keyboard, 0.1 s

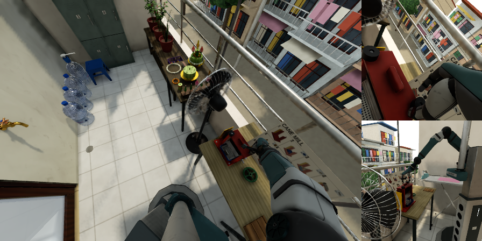R 413 693 203, 0 100 0, 67 0 74, 25, tips 13 17 125, 15 71 126, 7 44 74. Base. Head 125 61. Camera 896, 0 87 49, 100 0 0

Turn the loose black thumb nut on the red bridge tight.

> a10 s11 x8 thumb 0 1 0
